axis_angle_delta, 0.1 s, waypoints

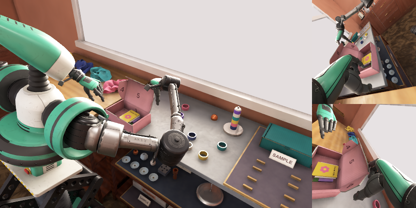R 562 -109 959, 14 26 -95, 47 83 30, 62, tips 16 -5 125, 15 100 125, 6 44 75, -10 40 66, -21 39 59. L 403 157 908, 21 -17 -96, -22 95 -22, 37, tips 15 -11 124, 15 -81 126, 6 -44 74, -10 -40 66, -21 -39 59. Base. Camera -230 -737 1590, 65 51 -56, 62 -79 0

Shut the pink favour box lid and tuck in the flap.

right position: 0.0 0.0 0.0; rotation: -0.60 0.10 0.79 0.2; gripper: 6.0; thumb: 0.0 0.0 0.0; index: 0.1 -0.3 0.1; middle: 0.0 0.0 0.0; ring: 0.0 0.0 0.0; little: 0.0 0.0 0.0
left position: -2.8 -7.2 -2.7; rotation: 0.58 -0.50 -0.64 10.9; gripper: 3.6; thumb: 0.0 -0.2 -0.1; index: 0.0 -0.1 -0.1; middle: 0.0 0.0 0.0; ring: 0.0 0.0 0.0; little: 0.0 0.1 0.0
base: 0.0 0.0 0.0
